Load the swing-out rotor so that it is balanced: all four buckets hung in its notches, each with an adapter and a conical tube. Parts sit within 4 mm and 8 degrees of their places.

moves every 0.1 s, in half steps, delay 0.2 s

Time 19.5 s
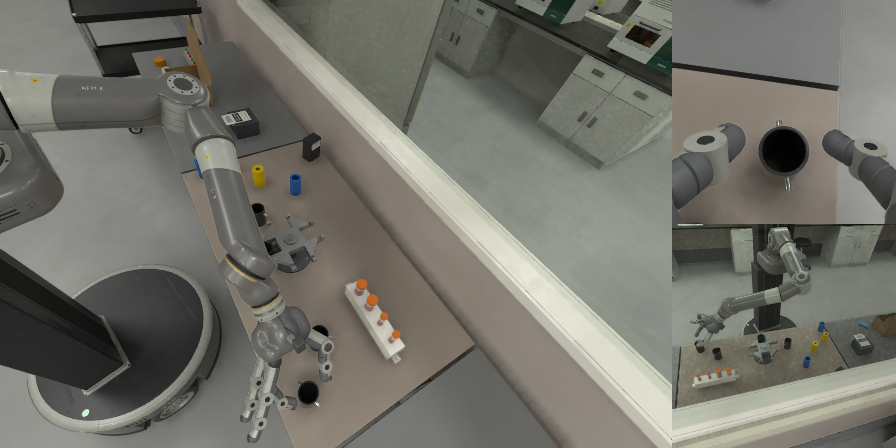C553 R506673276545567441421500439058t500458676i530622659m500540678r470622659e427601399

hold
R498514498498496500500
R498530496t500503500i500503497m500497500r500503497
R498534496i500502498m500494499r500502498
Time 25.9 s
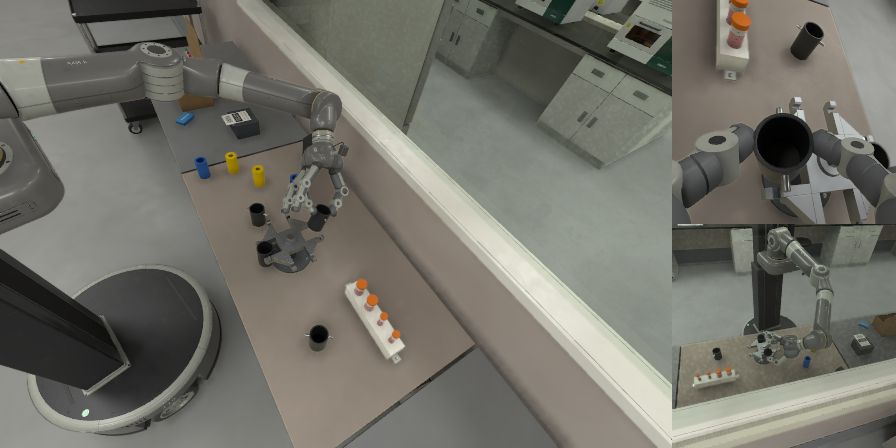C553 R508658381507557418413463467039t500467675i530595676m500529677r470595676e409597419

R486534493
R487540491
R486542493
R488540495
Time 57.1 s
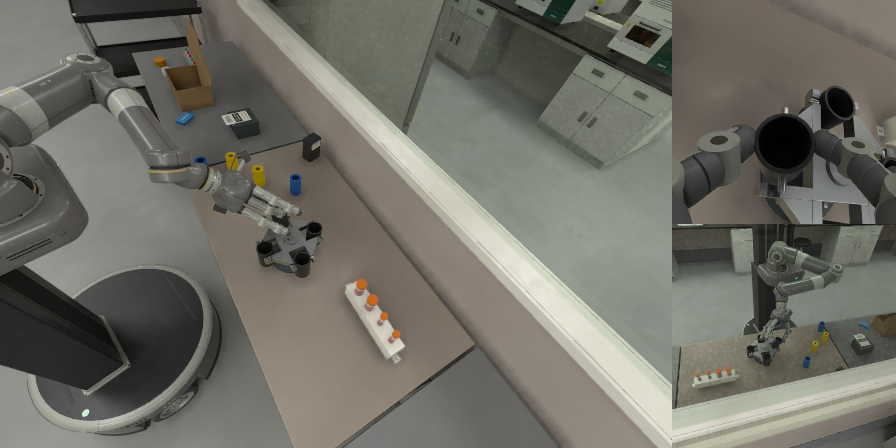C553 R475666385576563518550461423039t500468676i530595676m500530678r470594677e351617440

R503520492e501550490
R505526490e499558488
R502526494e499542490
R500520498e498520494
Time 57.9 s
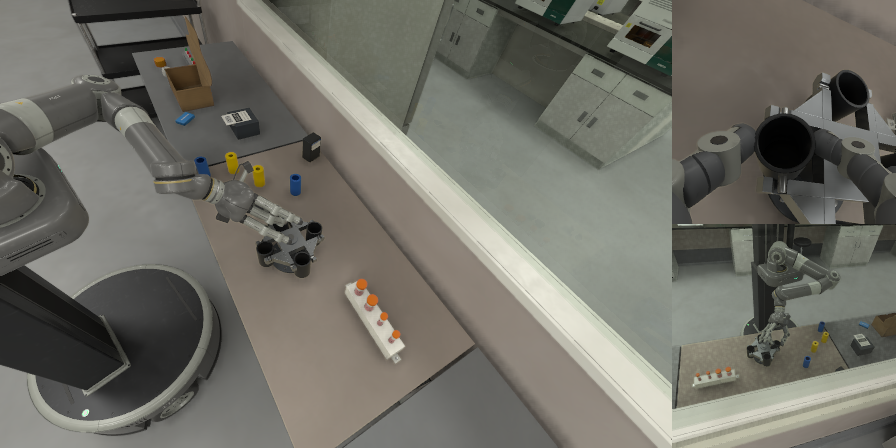C553 R476673383575563518551461423039t500468676i530595676m500530678r470594677e351630438

R500504500500500500500
hold
hold
hold
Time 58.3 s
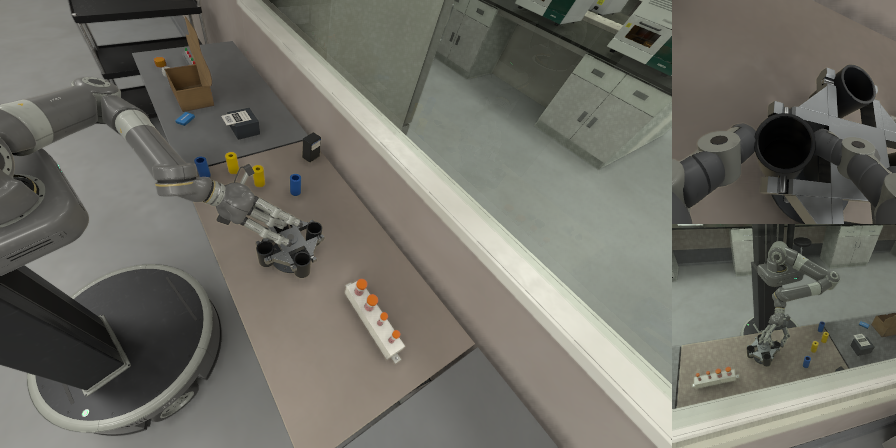C553 R476675383576563517550461422039t500468675i530595676m500530678r470594677e351631437

hold
R500502500t500507498m500488497
Rt500501500m500499500
Rt500499500m500501500
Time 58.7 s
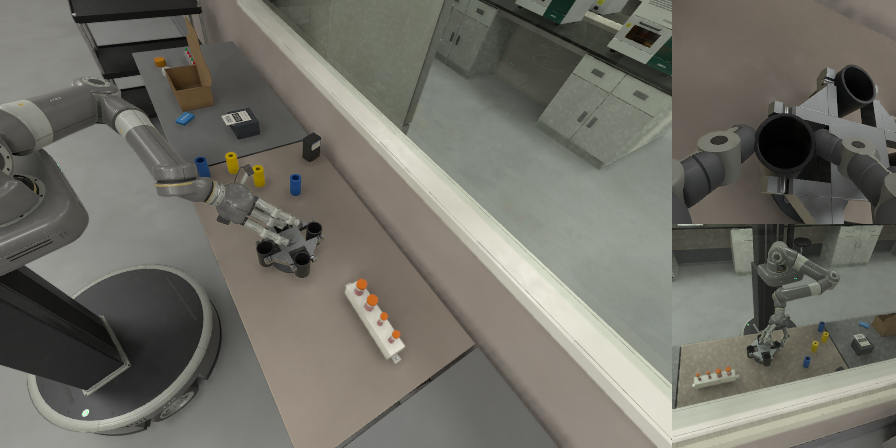C553 R476675383576563517550461422039t500468675i530595676m500530678r470594677e351631437

Rt500497500m500502500
Rt500496500m500503500
Rt500496500
hold
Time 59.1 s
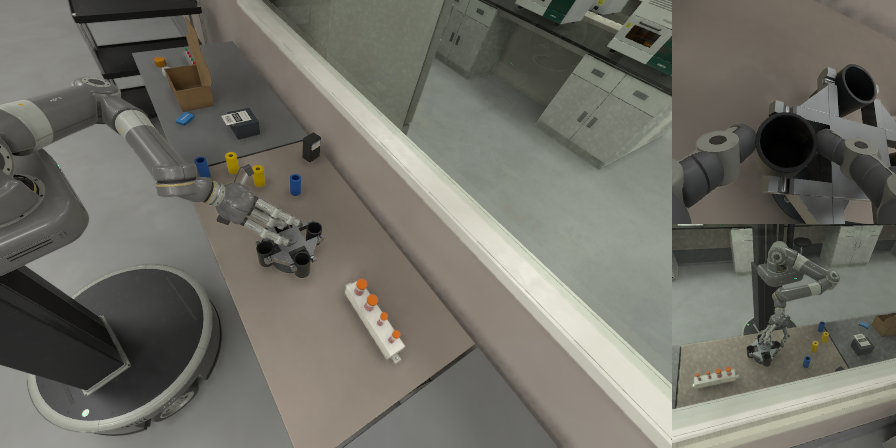C553 R476676383575563517550461422043t500467676i530595676m500533678r470594677e351631437

hold
R500498500
R500496500
R500496500
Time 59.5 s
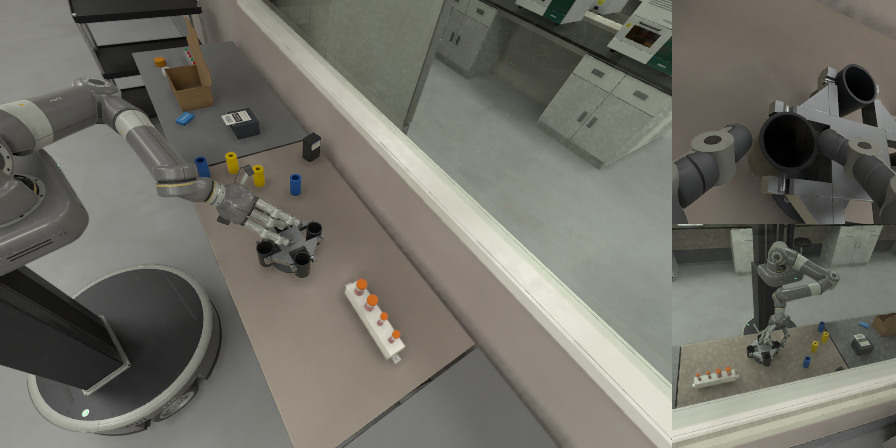C553 R476676383575563517550461422049t500463676i530595676m500536678r470594677e351631437

R500496500
R500492500
R500482500i500512494r500513493e500502500
R495472508504496500500t500499500i500519490r500517491e504498500
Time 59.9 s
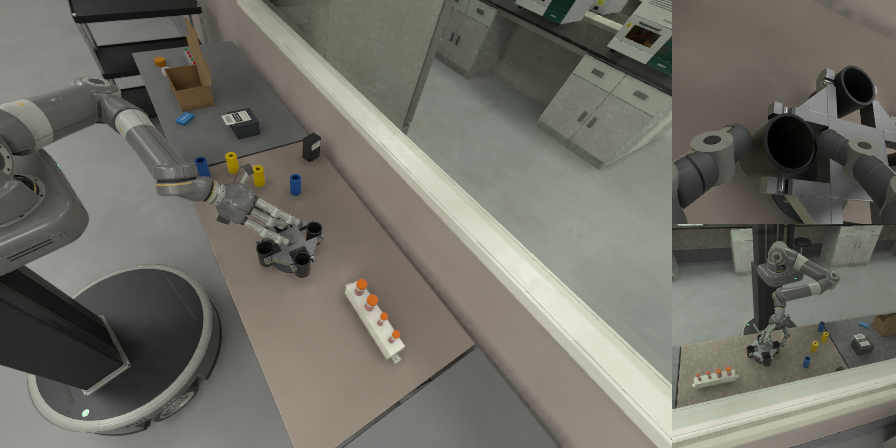C553 R476675383575563517550461422049t500463676i530595676m500536678r470594677e351631437

R488466525510490503500t500498500i500519489m500501500r500517490e506496500
R481468545518484503500i500514490r500516489e504498500
R471476562524480506500r500514489e500496502
R466484574525476508500i500507494r500511491e498498502
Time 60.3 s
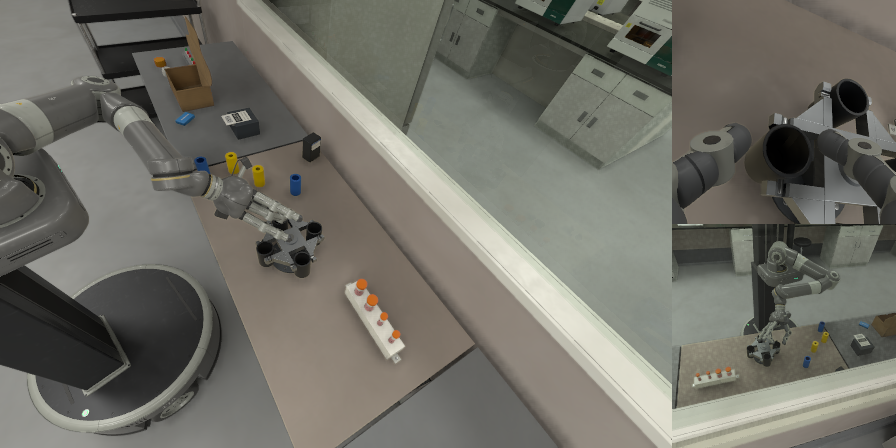C553 R475669386574563522553465423050t500463676i530612668m500536678r470609669e351630438

R464492584525476508500i500506495e496480504
R461498587525476508500e489456513
R461502591523478508500r500502499
R461506593521482508500
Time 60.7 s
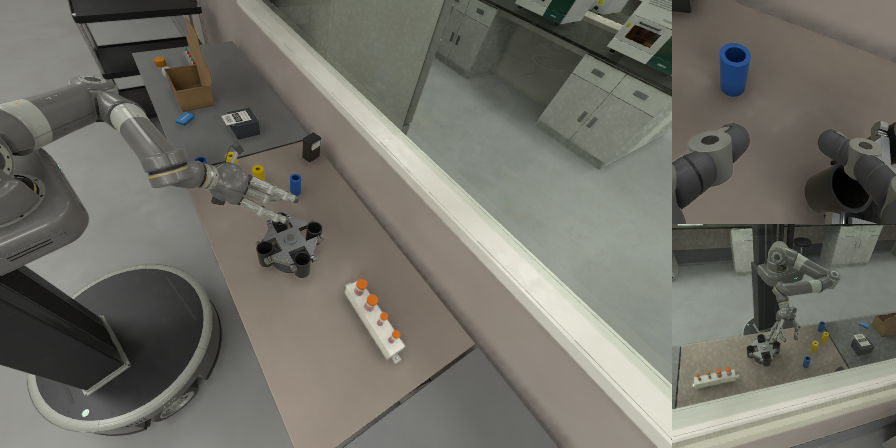C553 R467665402566561544566481428052t500462676i530615665m500536678r470623658e349629438

R459512593518486507500i500506495
R462516585512488507500
R469518572508492505500
R478520553506496502500i500505496
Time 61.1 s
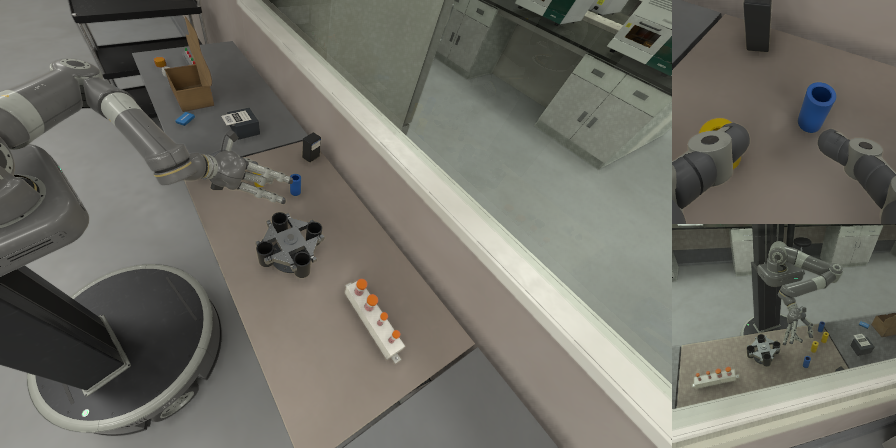C553 R458666422556556561576495435052t500462676i530616665m500536678r470625657e341621439

R484522533i500505496
R491518517i500505496
Ri500505496
hold
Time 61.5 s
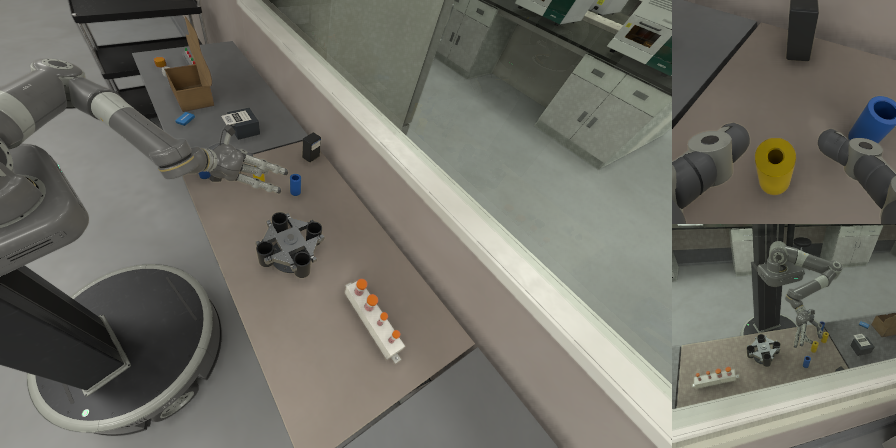C553 R452671435552555566578500438052t500462676i530620661m500536678r470625657e331622438

hold
Ri500502498
hold
hold
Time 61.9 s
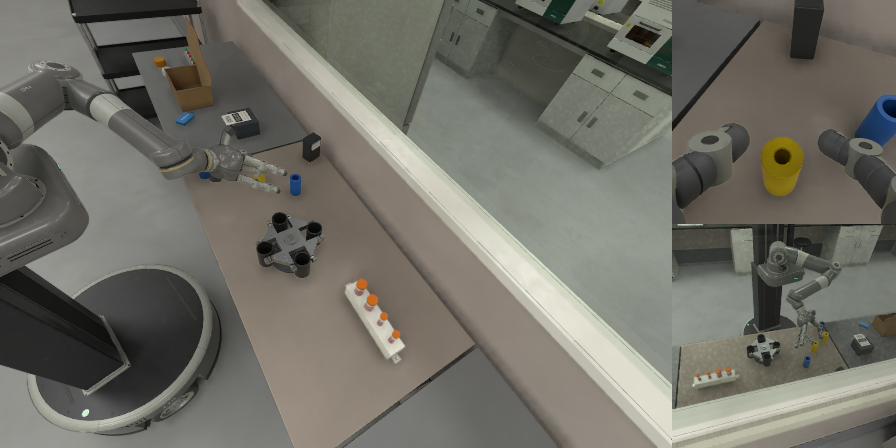C553 R452672435552555566578500438052t500462676i530623659m500536678r470625657e330623438

R502514500
R502528500t500503500i500502498m500496500
R502534500i500501499m500495499r500499501e504510498
R500532500i500502498m500497500r500499500e508494503
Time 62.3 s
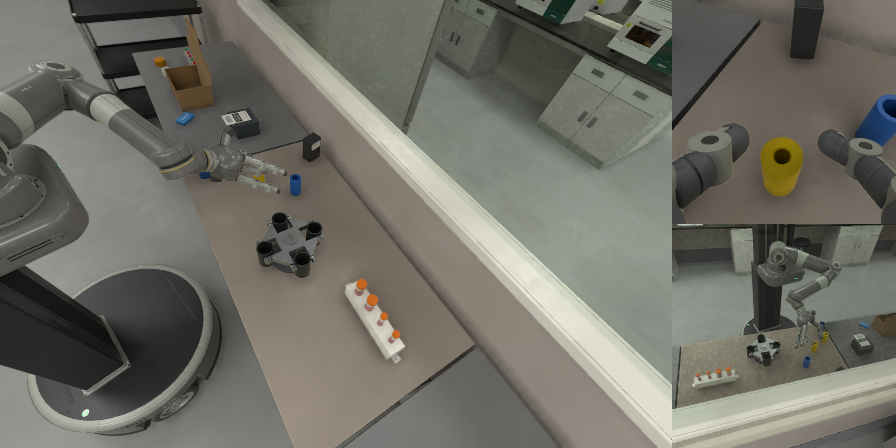C553 R452673435552555566578500438052t500462676i530623659m500536678r470625657e330624437

R500522500t500505500m500495500r500499500e508492503
R500512498m500495500r500501499
Rt500505500m500495500
R500502500t500505500m500495500
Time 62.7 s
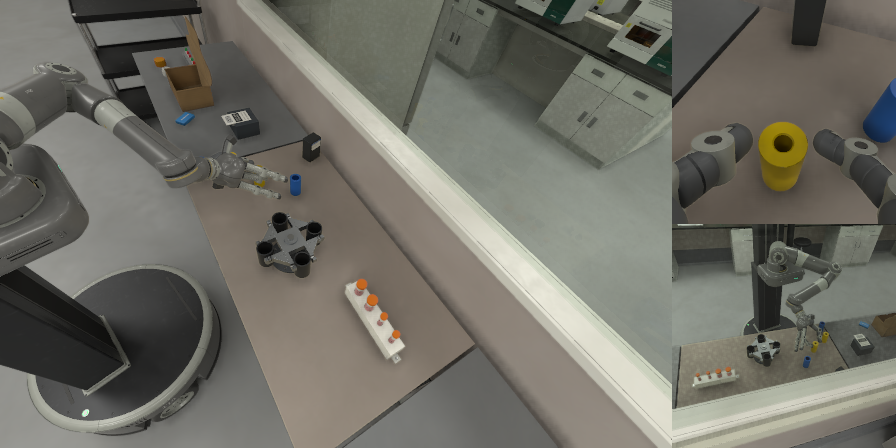C553 R452680435552554566579500438045t500465676i530622660m500532678r470623658e332624438

Rm500495500
Rt500499500m500499500
Rt500503499i500502498m500495498r500498502
Rt500507498i500499501m500489496r500493506
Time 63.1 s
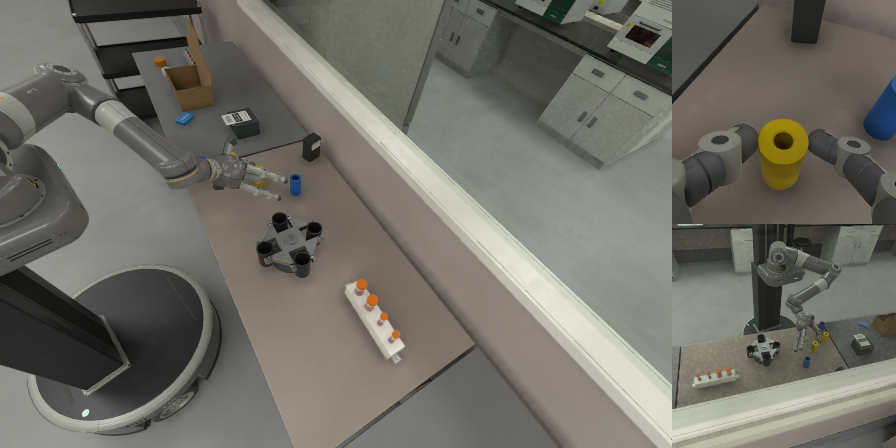C553 R452680435552554566578500438035t500469676i530622660m500527678r470625656e332625437

Rt500510497i500494505m500485495
Ri500492506m500487496r500493506
Ri500491507m500487496r500492506
Ri500493505r500492506
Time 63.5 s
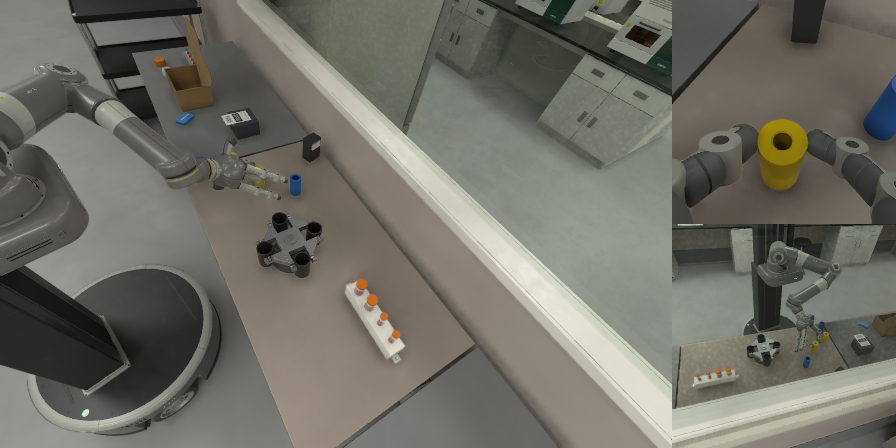C553 R452680435552555566578500438033t500470675i530620661m500526677r470620661e332625437

Rt500509498i500493505r500492506
Ri500496503r500492505
Ri500496502r500492505
hold
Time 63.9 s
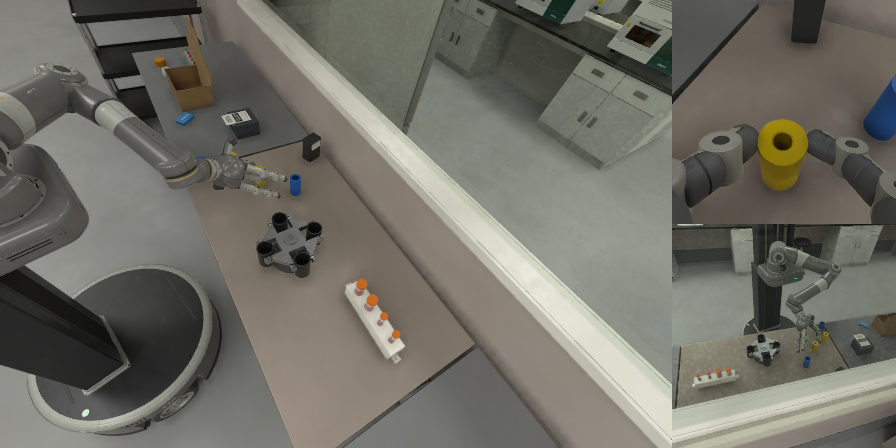C553 R452680435552555566578500438032t500470675i530610669m500526677r470612667e332625437

Ri500499500r500495503
Ri500496502r500495502
Ri500494503
Ri500493504r500497501
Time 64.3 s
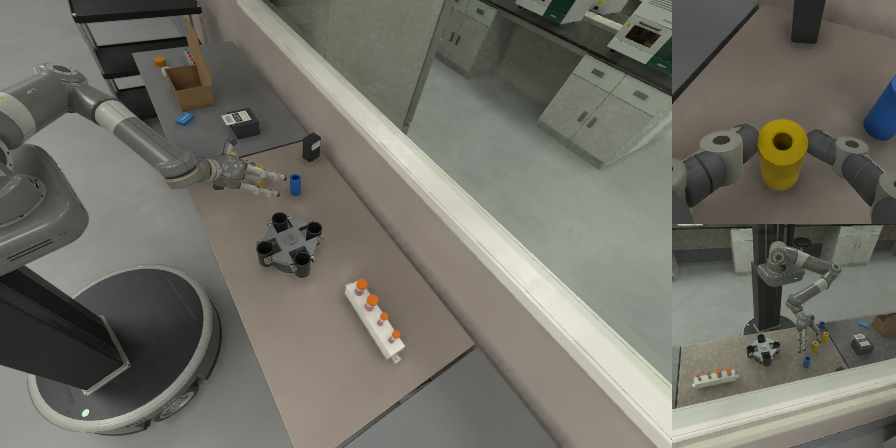C553 R452680435552555566578500438032t500470675i530606671m500526677r470604672e332625437

Ri500494503r500495502
hold
hold
Ri500497501r500498501
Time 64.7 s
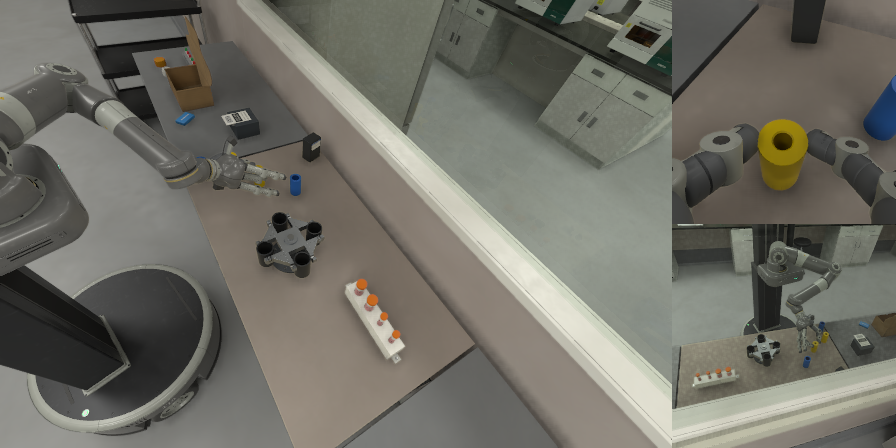C553 R452680435552555566578500438032t500470675i530599675m500526677r470599674e332625437

hold
hold
hold
R500484498e498510496
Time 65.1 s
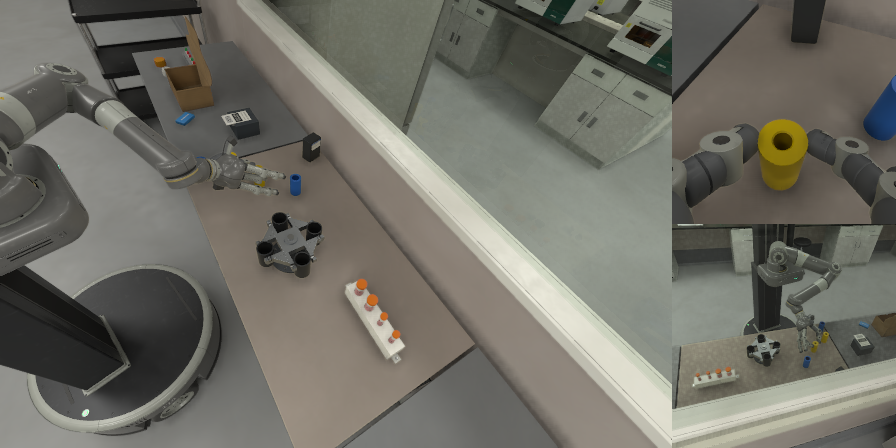C553 R452680435552555566578500438032t500470675i530596676m500526677r470595676e332625437

R502468496e500504498
R511454487e516494503
R522444474e540488507
R537440455500498500500e575478514
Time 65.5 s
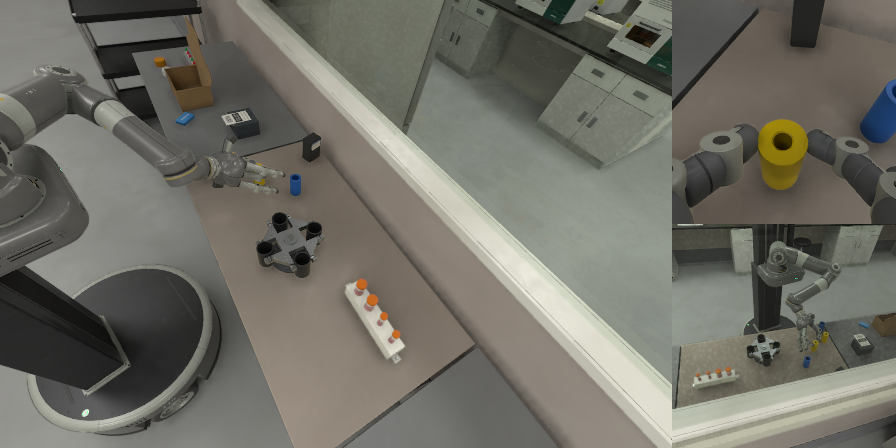C553 R453677435552555566579500438032t500470676i530595676m500526677r470595676e331625437

R549444439e603462516
R557452430e622454509
R559458428
R560466426
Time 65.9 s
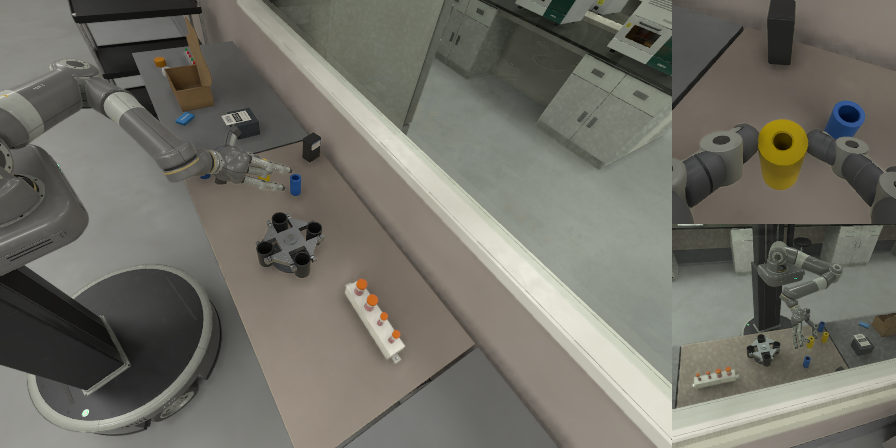C553 R460665426552555566579500438032t500470676i530595676m500526677r470595676e346620440

R562470424
R564474422
R562480422
R562484422
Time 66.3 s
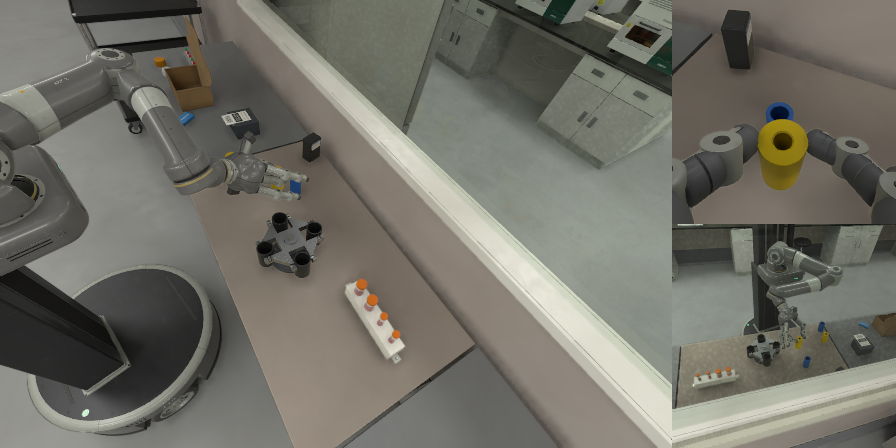C553 R474657409551555566579500439032t500470676i530595676m500526677r470595676e374611438

R564486422
R564490422
R562494424
R553498432
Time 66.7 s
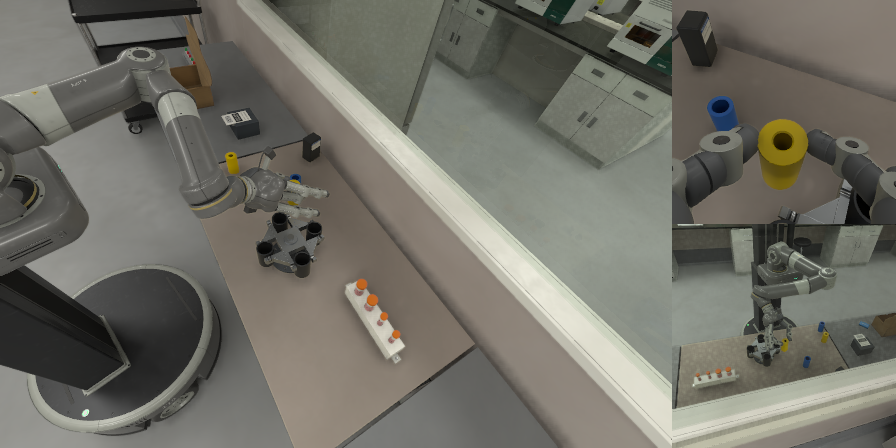C553 R488653392551555566579500439032t500470676i530595676m500526677r470595676e398604428

R542504445
R529510464
R518514479
R507510490
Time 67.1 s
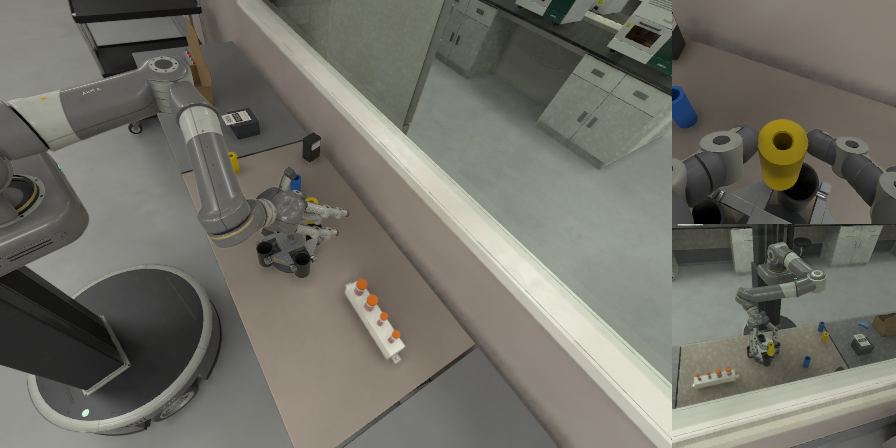C553 R500653377551554567579500439032t500470676i530595676m500526677r470595676e415602416

hold
R500498500
hold
R500500500
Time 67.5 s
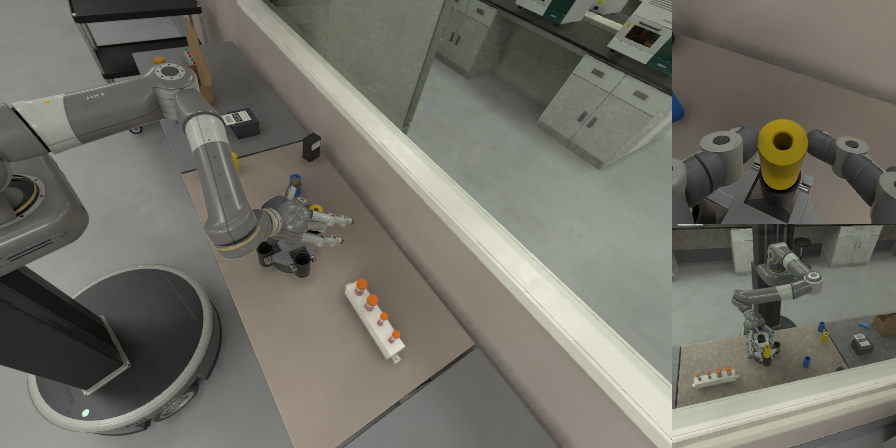C553 R503655375551555566579500439032t500470676i530595676m500526677r470595676e418604413

hold
hold
hold
hold
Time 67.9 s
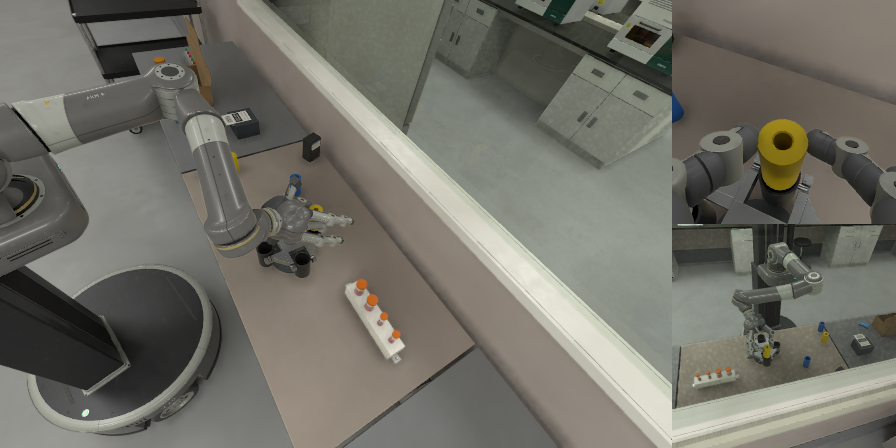C553 R503655375552555566579500439032t500470676i530595676m500526677r470595676e418604413

hold
hold
hold
R500500502
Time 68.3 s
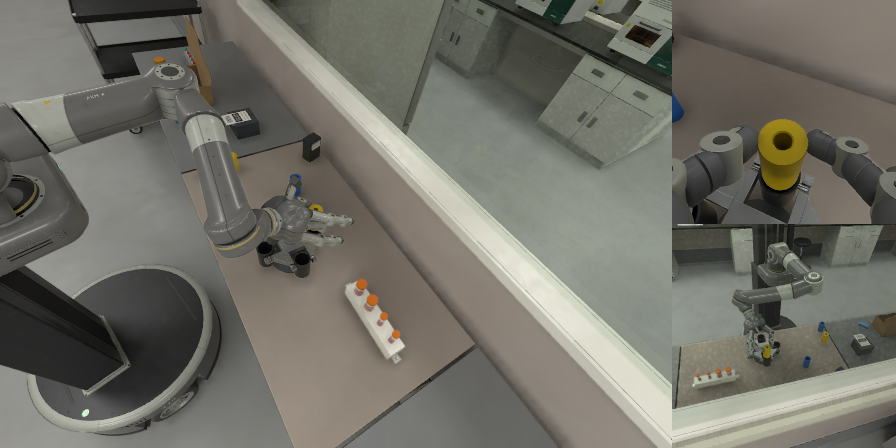C553 R503655375552555566579500439032t500470676i530595676m500526677r470595676e418604413

R500502502
R500508500
R500512500
R500514500
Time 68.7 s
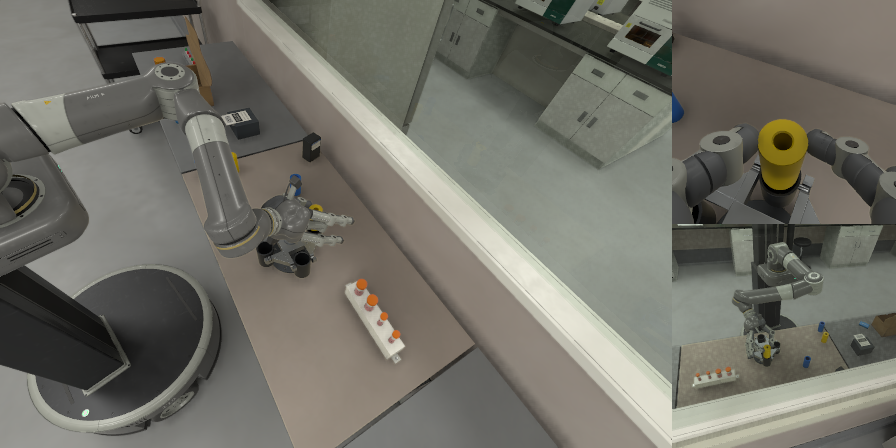C553 R503655375552555566579500439032t500470676i530595676m500526677r470595676e417604414

R500518500
R500528500
R500538500
R500540498
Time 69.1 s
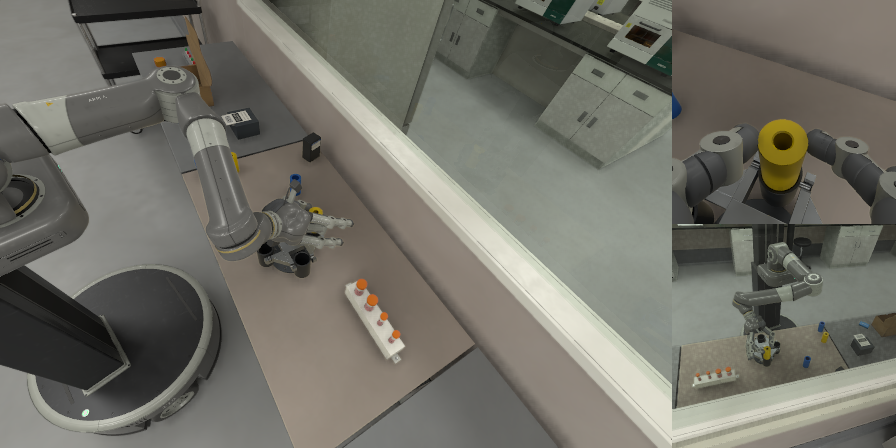C553 R503658375552554566579500439032t500470676i530595676m500526677r470595676e418606413

R500534498
R498530498
R500526500
R500520500
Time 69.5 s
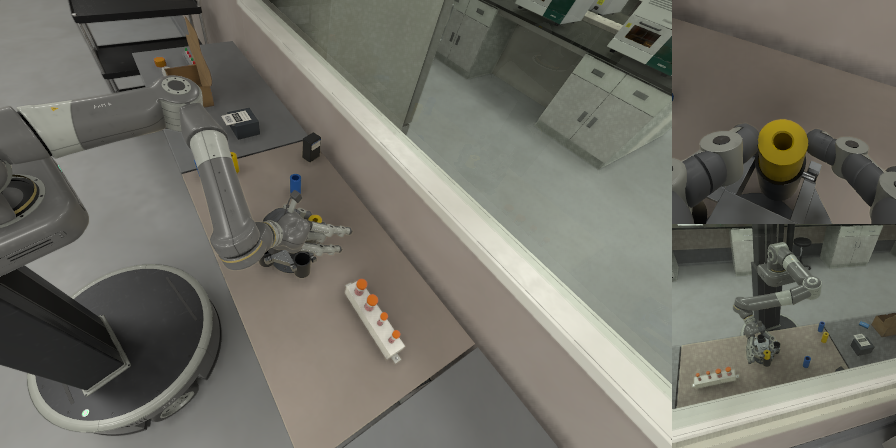C553 R503667375551554566579500439032t500470676i530595676m500526677r470595676e418612413

R500512500
hold
hold
hold
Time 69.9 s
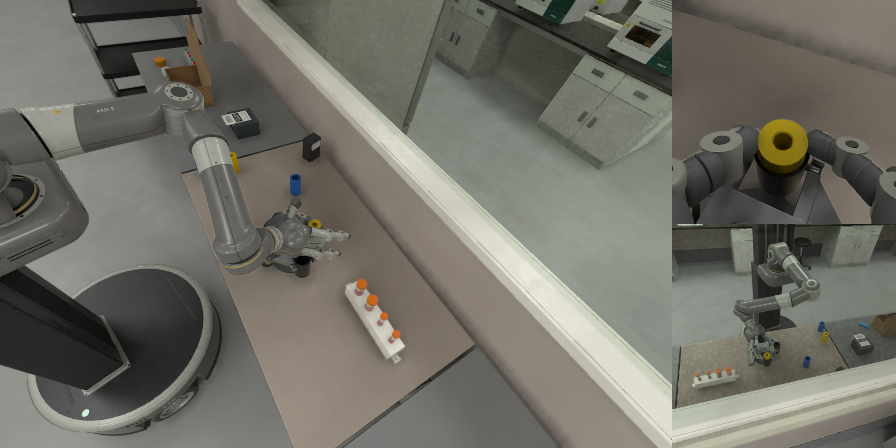C553 R503671375551554566579500439032t500470676i530595676m500526677r470595676e418615412

hold
hold
Rt500510497i500499500m500488497
hold
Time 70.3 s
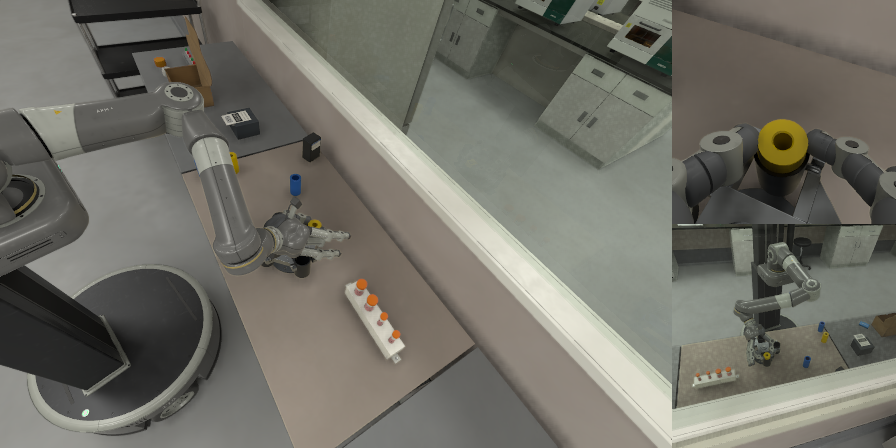C553 R503671375552555566579500439032t500470676i530595676m500526677r470595676e418615412

hold
hold
hold
hold
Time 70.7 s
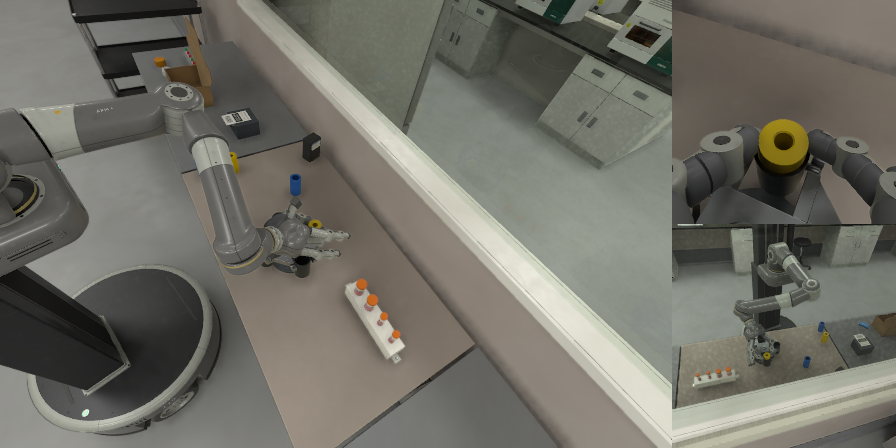C553 R503671375552555566579500439032t500471675i530594676m500526678r470595676e418615412

Rt500505498m500492498
Rt500501500m500499500
R500498500t500499500m500501500
R500496500t500497500m500502500
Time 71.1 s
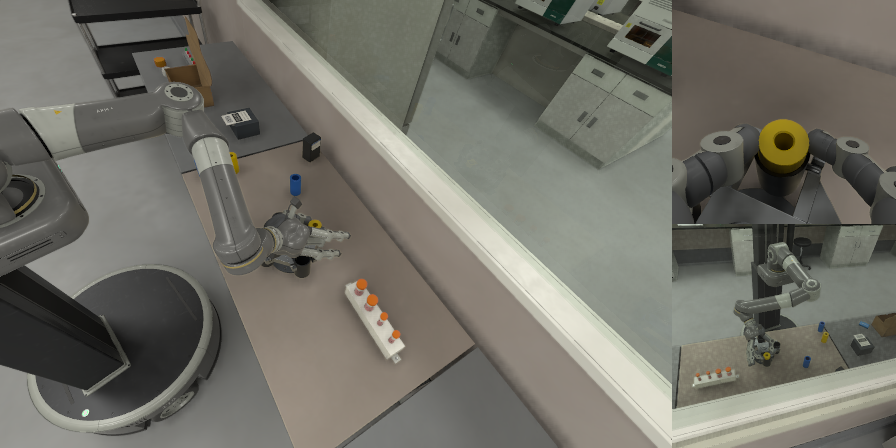C553 R503671375552555566579500439033t500471675i530594676m500526678r470595676e418615412

Rt500497500m500503500
R498496500
R498486500t500499500i500507497r500507497
R500474502t500497500i500519490m500504500r500517491
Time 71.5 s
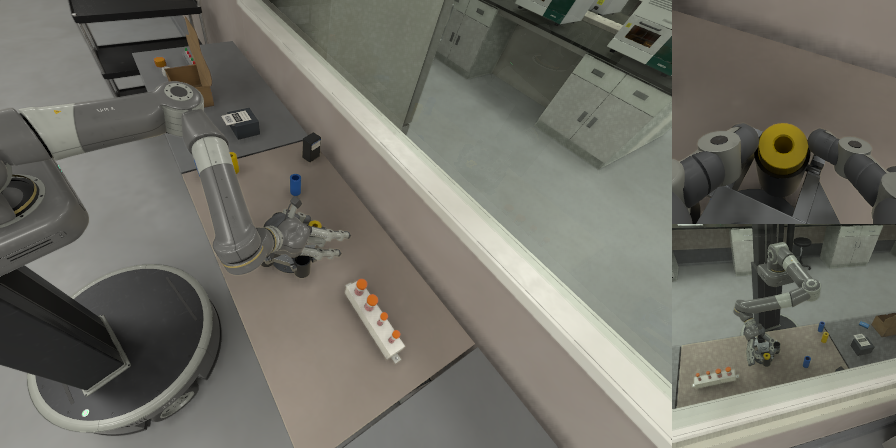C553 R503671375552555566579500439038t500468675i530594676m500529678r470595676e418614412

R495460518t500495500i500520489m500506500r500520488e487482515
R487452537i500519488r500519487e470478532
R479458565i500514490r500514489e448484548
R472474584i500510492r500510492e432500555
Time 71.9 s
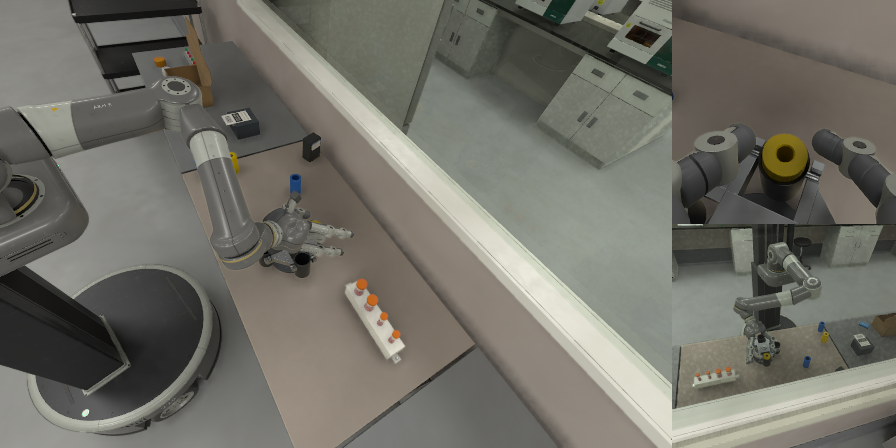C553 R502665376552554566579500438044t500465676i530609669m500533678r470608669e416611414

R469490596r500506495
R467500598i500503497
R467510596r500502499
R469518594502498500500
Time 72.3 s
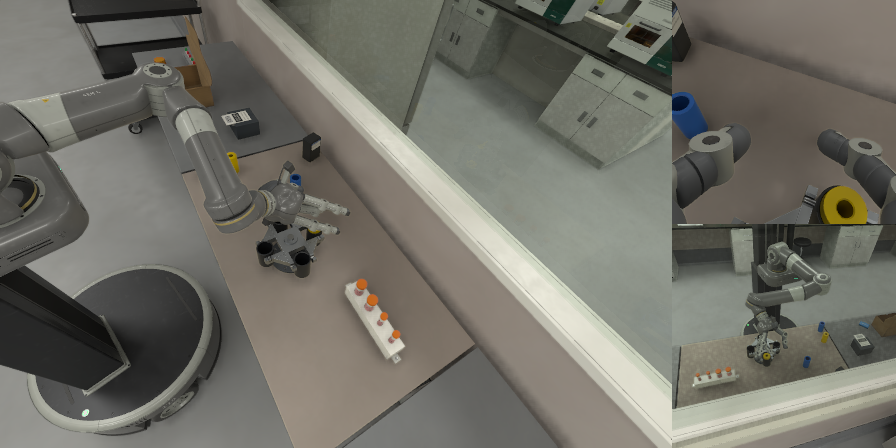C553 R497659393552555566579500438050t500463676i530623658m500536678r470623658e401611426

R469526594
R469530590
R474532574500500500500
R480532557
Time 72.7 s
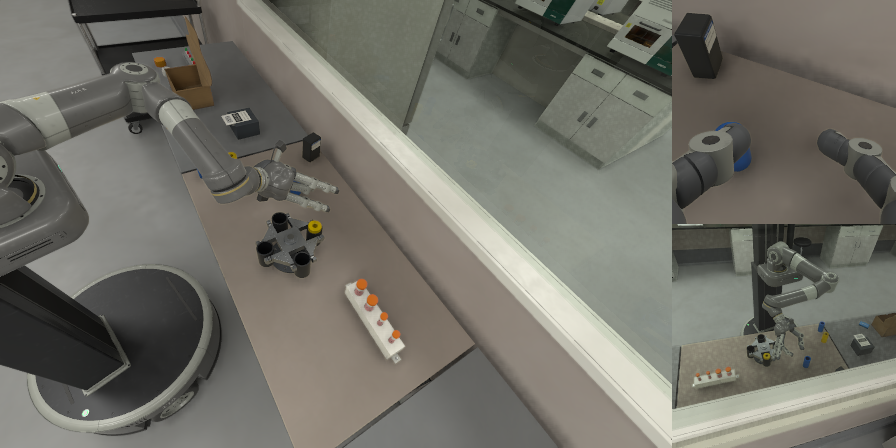C553 R489663415551555567579500439051t500462676i530624657m500536678r470625657e381618435

R487530535
R495524520
R497516508
hold
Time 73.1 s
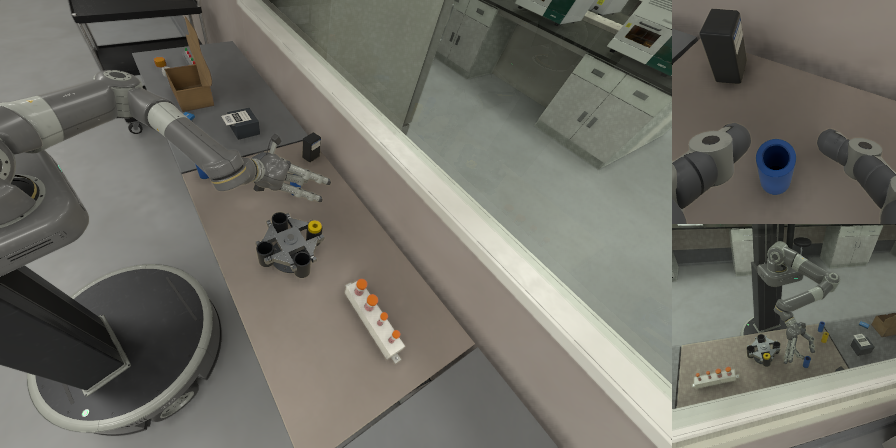C553 R484670428551555566579500439051t500462676i530624657m500536678r470625657e368625437

hold
hold
hold
hold
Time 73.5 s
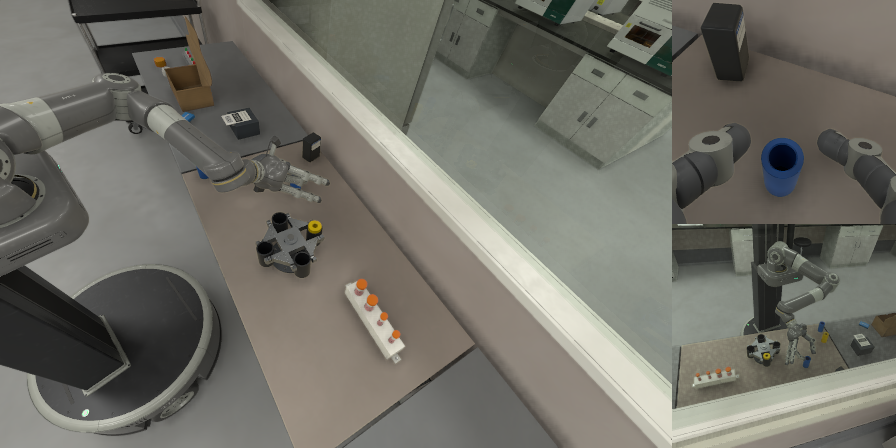C553 R484672429551554567579500439051t500462676i530624657m500536678r470625657e367627437

R500514500
R500528500t500503501m500497500
R502534500t500502500i500499501m500495499r500499501
R502532500t500503500i500501500m500496500r500500499
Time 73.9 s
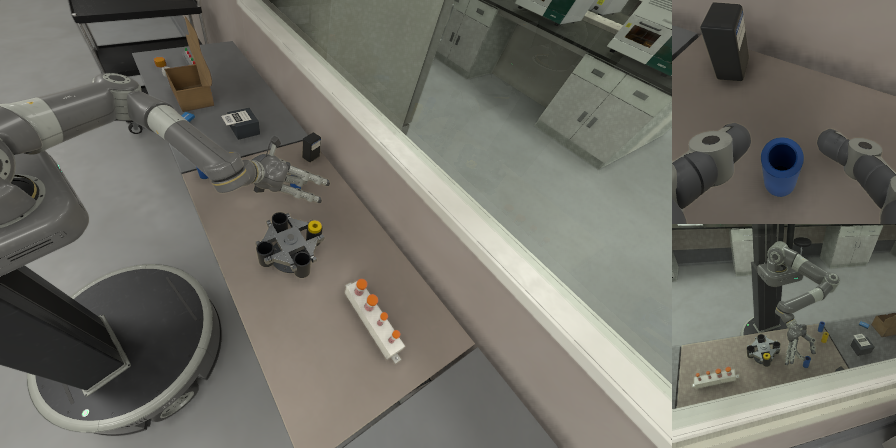C553 R484673429551555567579500439051t500462676i530624657m500536678r470625657e367627437

R500524498t500505500m500495500r500500499
R500512498m500495500r500501499
R500504500t500505500m500495500
R500502500t500505500m500495500
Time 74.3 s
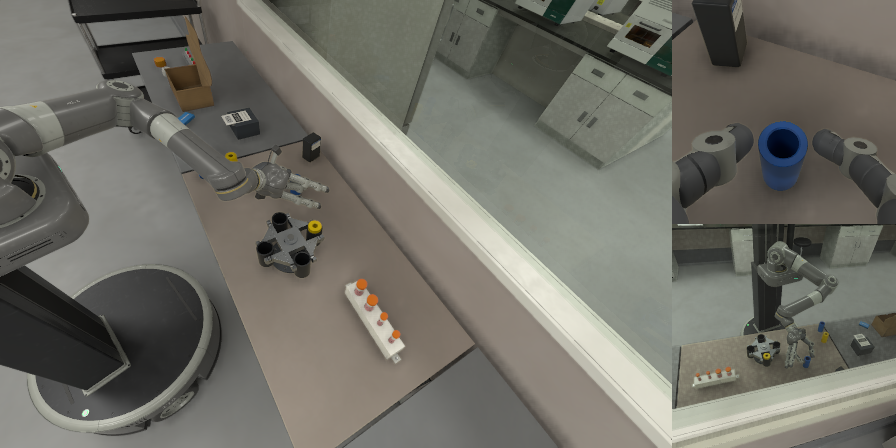C553 R484680429551554567579500439043t500465676i530625656m500532678r470624658e366631436

Rt500505500m500495500
Rt500501499m500497499r500499501
Rt500504498i500498501m500492497r500496504
Rt500508497i500494505m500486495r500493506
